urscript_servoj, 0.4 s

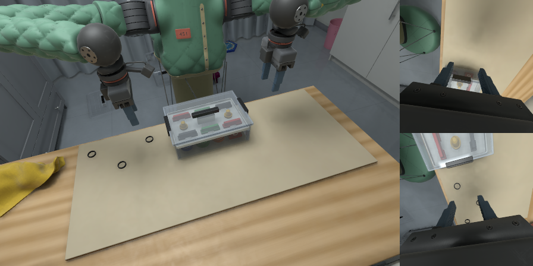R joints 120 59 -108 122 -72 86 -34, 627 -259 171, 1 5 -100, 100 9 1, 52. L joints 115 52 -100 127 108 -86 -12, 591 170 170, 1 -5 -100, 100 8 0, 58. Torso joints 445. Camera 1120 -127 587, -66 7 -74, 19 98 -8
servoj([2.0986, 1.0262, -1.8828, 2.1349, -1.2575, 1.5079, -0.5938]) # right
rq_move(135) # right
servoj([2.0050, 0.9122, -1.7470, 2.2089, 1.8837, -1.4962, -0.2170]) # left
rq_move(120) # left
set_torso([0.445])

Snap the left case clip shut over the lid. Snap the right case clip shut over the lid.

servoj([2.1389, 1.0619, -1.8667, 2.0960, -1.2205, 1.5798, -0.6562]) # right
rq_move(1) # right
servoj([2.0466, 0.9604, -1.7259, 2.1876, 1.9378, -1.5624, -0.2742]) # left
rq_move(1) # left
